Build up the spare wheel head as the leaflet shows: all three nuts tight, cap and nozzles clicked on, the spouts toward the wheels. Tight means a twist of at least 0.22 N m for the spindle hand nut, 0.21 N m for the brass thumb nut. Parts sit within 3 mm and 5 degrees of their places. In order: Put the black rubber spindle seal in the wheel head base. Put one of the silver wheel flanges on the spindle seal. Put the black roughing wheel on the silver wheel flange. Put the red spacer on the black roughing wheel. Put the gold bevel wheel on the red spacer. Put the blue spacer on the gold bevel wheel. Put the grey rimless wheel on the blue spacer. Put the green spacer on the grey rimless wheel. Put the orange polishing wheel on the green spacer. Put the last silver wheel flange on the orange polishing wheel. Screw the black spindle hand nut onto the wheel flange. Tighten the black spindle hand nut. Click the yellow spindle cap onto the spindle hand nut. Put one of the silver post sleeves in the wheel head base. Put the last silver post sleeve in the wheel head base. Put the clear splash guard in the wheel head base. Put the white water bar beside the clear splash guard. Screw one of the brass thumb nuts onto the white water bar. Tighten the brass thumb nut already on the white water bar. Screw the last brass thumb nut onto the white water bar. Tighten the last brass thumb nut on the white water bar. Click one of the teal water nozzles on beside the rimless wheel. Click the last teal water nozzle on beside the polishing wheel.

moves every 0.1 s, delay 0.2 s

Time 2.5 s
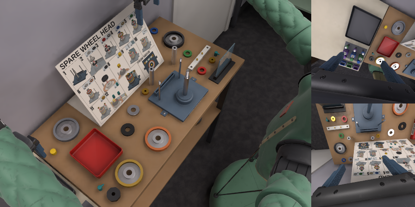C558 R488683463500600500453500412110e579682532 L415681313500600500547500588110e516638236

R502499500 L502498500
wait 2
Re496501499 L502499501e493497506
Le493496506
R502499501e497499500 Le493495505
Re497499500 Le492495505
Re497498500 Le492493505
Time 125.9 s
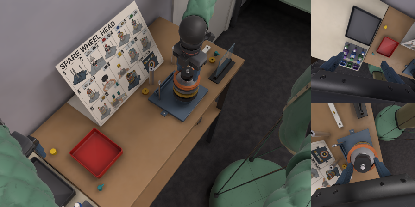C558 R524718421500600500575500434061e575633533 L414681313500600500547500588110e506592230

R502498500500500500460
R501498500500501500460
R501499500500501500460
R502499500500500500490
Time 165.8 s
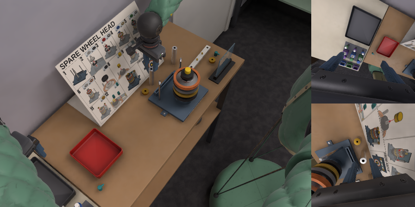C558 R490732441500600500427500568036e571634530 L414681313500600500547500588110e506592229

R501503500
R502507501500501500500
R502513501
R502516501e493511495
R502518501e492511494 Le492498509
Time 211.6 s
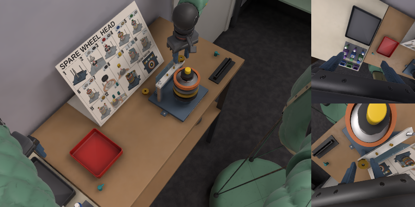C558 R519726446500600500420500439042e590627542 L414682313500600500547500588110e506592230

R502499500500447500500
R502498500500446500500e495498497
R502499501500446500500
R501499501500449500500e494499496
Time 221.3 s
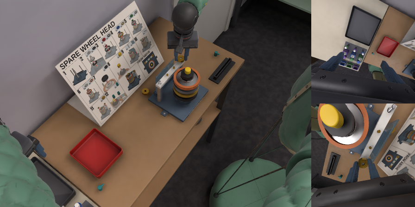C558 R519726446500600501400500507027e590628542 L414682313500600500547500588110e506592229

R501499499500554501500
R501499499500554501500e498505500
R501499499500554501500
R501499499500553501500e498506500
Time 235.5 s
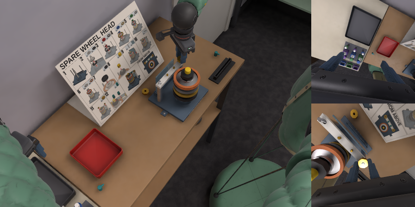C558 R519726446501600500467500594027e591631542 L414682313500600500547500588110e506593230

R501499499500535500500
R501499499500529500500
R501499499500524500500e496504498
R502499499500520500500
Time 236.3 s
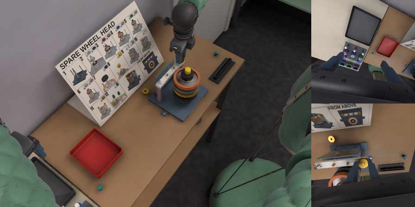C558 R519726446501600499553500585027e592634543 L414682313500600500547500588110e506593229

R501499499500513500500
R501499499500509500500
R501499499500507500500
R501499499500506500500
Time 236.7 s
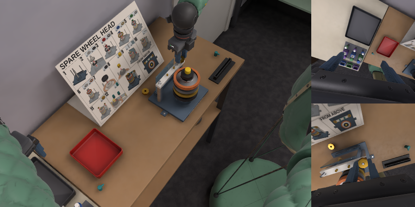C558 R519726446500600500569500572027e591634543 L415681313500600500547500588110e505591230

R502499499500506500500
R502499499499507500500
R502499500500500500500
hold
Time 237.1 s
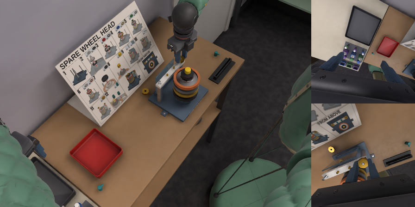C558 R519726446500600500575500566027e591634543 L414682313500600500547500588110e505591230

hold
hold
L502498501
R501499500500498500515
hold
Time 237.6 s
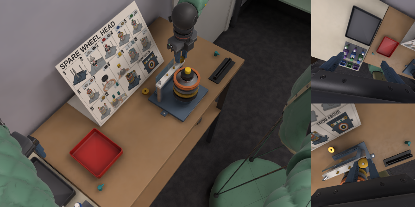C558 R519726446500600500575499566027e591634543 L414682313500600500547500588110e505591230

hold
hold
hold
hold
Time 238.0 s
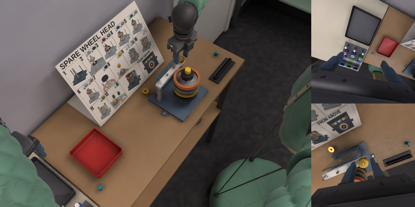C558 R519726446501600501574499567042e591634543 L414682313500600500547500588110e505591230

hold
R502493501
R502487501
R500481499500496501500
R497478498500491501500
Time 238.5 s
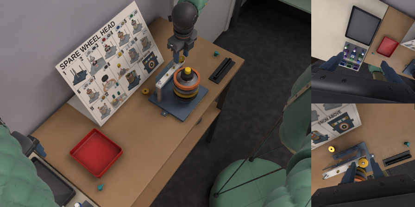C558 R519724446501600501574499567042e591634543 L414682313500600500547500588110e505591230

R494480497500484500500e492489495
R491486496501476500500e487491492
R488494495501469501500e485497492
R486499494500463502500e484500491
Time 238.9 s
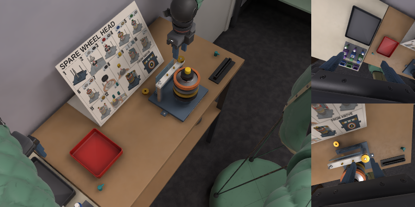C558 R517716445500600501560500580042e591629543 L415682313500600500547500588110e505591230

R485501493500461502500
R485502493500460502500
R485502492500460503500
R485502492500459503500e486505493
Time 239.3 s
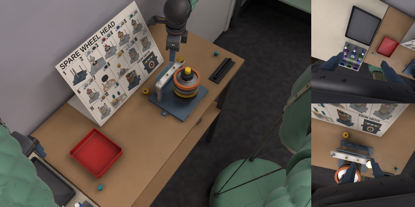C558 R510716442497600501509500600042e586628540 L414682313500600500547500588110e505591230

R485501492499461502500e485504491
R485501492499460502500e486505492
R485502492499460502500e487508493
R485502492499460502500e486509492
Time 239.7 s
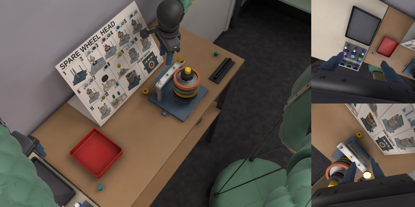C558 R503718438495600497450500587042e581629537 L414682313500600500547500588110e505591230

R485503492498459501500e485511491
R485501492498460501500e485509491
R485501492498460501500e484510490
R486502492498460501500e483511488
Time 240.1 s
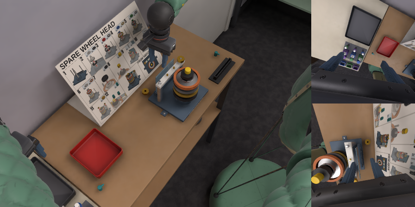C558 R495719435496600492410500543042e576631534 L414682313500600500547500588110e505591230

R487503492498461500500e482511487
R487503492498461500500e481511486
R488508493498464500500
R491516495499470500500
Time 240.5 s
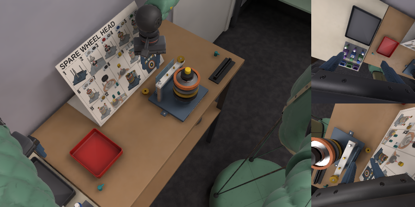C558 R489721431502599489401500485042e571634530 L414682313500600500547500588110e506592230

R493524496499477500500
R495532498499483500500
R498537499499490500500
R500539500500495500500e490526490
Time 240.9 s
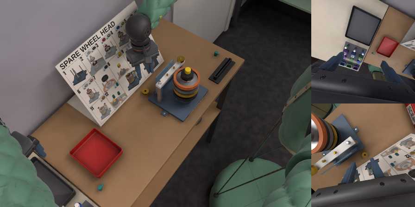C558 R484730429507599488416500446042e565640525 L414682313500600500547500588110e506592230

R501535501500498501500e492522491
R502528500e493519492
R502521500e494516493
R501509500
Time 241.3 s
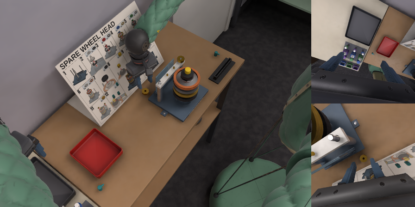C558 R484746429508599488420500440042e562649523 L414682313500600500547500588110e505590230

R501502500
hold
hold
hold
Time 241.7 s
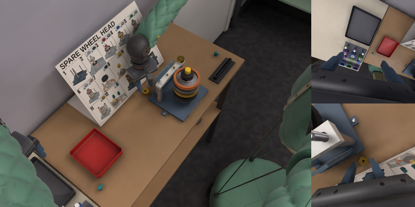C558 R484750428508599488420499440042e562653522 L414682313500600500547500588110e505591230

hold
R502502501
R501506501501501499500
R501511501
R501515500
R501513501
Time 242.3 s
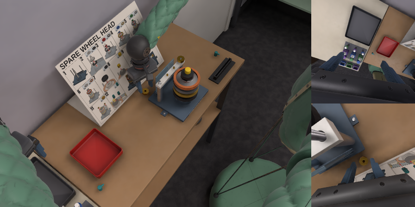C558 R484752429508599489420500440042e561654522 L414682313500600500547500588110e505591230

R501508501500500500460
R502503500500500500460
R502500500500500501464
hold
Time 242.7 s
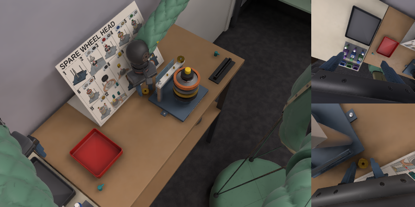C558 R483758429509599489420501440036e561657521 L414682313500600500547500588110e505591230

hold
hold
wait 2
R501495500
R501490500
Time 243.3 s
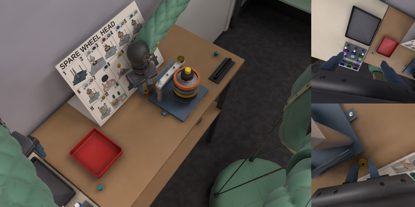C558 R484758429508599489420500440028e561657521 L414682313500600500547500588110e505591230

R502481500500497500500
R503473500500492500500
R504464500500484500500
R505458499500476499500
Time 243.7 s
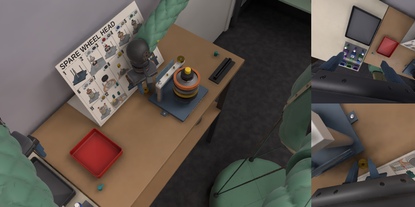C558 R484754429509599489421500439028e561655521 L414682313500600500547500588110e505591230

R505454498500469499500e493477495
R505453497500464500500e492474494
R507453497500463500500e493475494 Le493501509
R508455497500464499500e495478495
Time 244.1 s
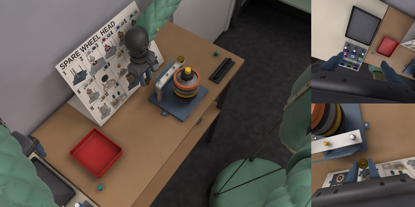C558 R485737428512599493446500416028e561645522 L414682313500600500547500588110e505591230

R510461496500465499500e494480493
R513469493500466500500
R517477490500468500500
R518482488500471500500
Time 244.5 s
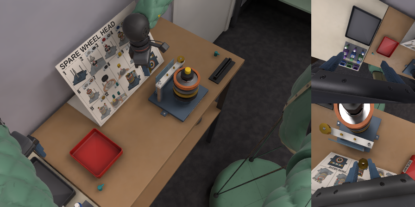C558 R488718426514599500498500400028e560633521 L414681313500600500547500588110e505590230

R519492487500475500500
R517500488500481500500
R513505492500488500500
R509507495500493500500
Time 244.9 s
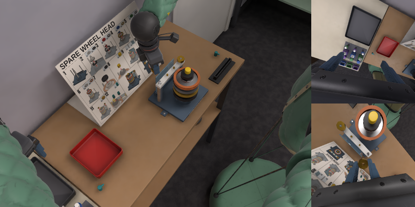C558 R495712421512599506541500409028e559630520 L414682313500600500547500588110e505591230

R505505498500497500500
R502503499
R501501500
R502499501500500500500
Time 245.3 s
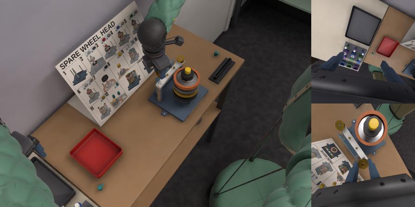C558 R499714419512599508553500415028e558631519 L414682313500600500547500588110e505591230

R502498501
hold
R501499500
R501502500
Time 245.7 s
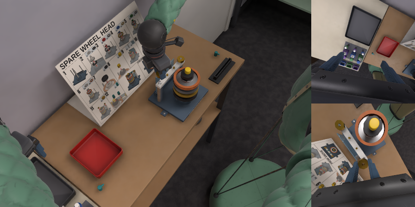C558 R499715419512599508553500415028e558631519 L414682313500600500547500588110e505591230

R501505500
R501509500
R502513500e495508496
R502514500
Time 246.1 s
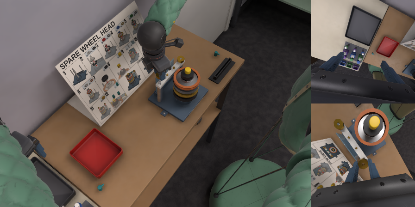C558 R498717419512599508553500415028e558632519 L414682313500600500547500588110e505591230

R501511500
R501510500
R501508500
R502506500
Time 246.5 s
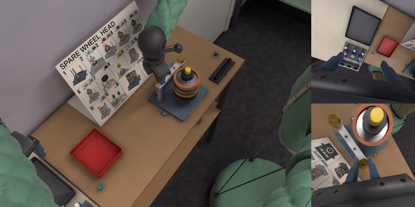C558 R498723418512599508553500415028e557635518 L414682313500600500547500588110e506591230

R502503500
hold
hold
hold
R502500500499500500515
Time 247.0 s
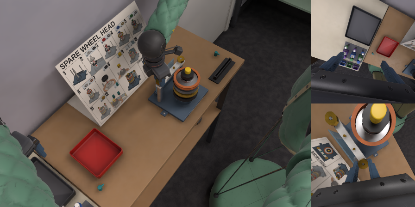C558 R498725418512599508553500415028e557637518 L415682313500600500547500588110e505591230

R501499500
R501499500499500502500
R501499500498500504500
R501499500496500506500
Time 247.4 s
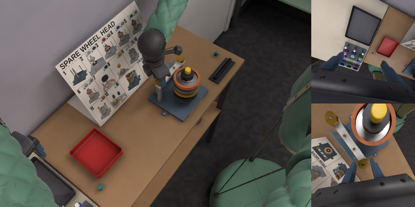C558 R498725418512599507553500415043e557637518 L414682313500600500547500588110e505591230

R501499500495500507500
R502499500496500506500
R501498500498500504500
R500498500499500503500
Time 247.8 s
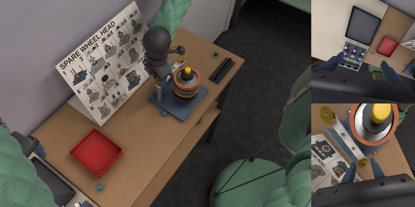C558 R498726418503600501553500415043e560638521 L414682313500600500547500588110e506591230

hold
R502499500
hold
hold
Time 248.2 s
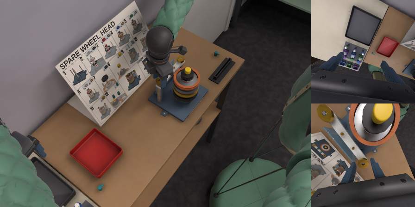C558 R498725418500600500553500415043e562639523 L414682313500600500547500588110e505591230

hold
R501499500500500500460
R501499500500500500460
R502499500500500500460
R502498501500500500470
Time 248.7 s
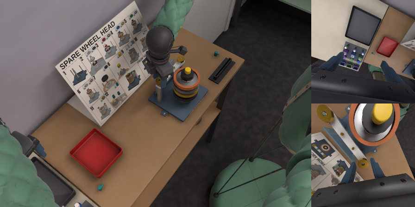C558 R498726418500600500553500415041e562639523 L414682313500600500547500588110e506591230

hold
hold
R502499500500512500500
R502499500500534500500
R502499500500550500500e497504498
